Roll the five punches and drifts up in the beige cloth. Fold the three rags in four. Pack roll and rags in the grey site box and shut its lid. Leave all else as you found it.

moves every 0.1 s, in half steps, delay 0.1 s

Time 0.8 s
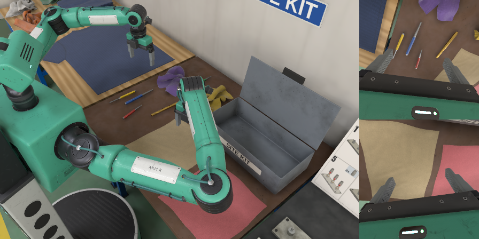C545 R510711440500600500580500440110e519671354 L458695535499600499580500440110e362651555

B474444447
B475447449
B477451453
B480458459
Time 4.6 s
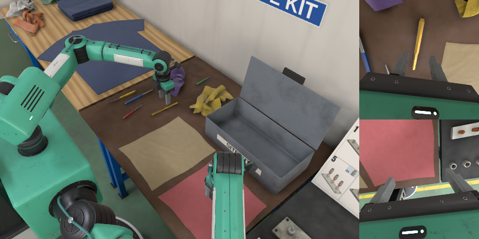C545 R530711366501600500563500422110e515670274 L479733512500600500557500417045e387672530

L496496500
hold
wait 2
L498506501
L498514501500498500495
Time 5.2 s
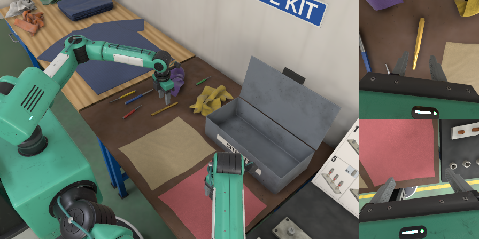C545 R530711366501600500563500422110e515670274 L478732512500600500557500418045e386672530

L499526503
L499534503
L498536505
L498534505502498499496e502510499
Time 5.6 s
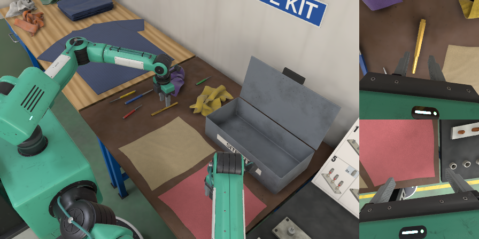C545 R530711366501600500563500422110e515670274 L479738513500600500557500418040e387675530

L499528503
L498516501
L498506501
hold
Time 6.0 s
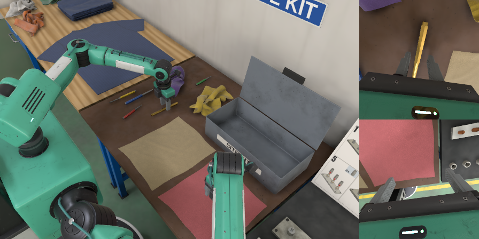C545 R530711366501600500563500422110e516671274 L479744514500600501558501418036e387677530

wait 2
L497500499
hold
L498502501
L498504501
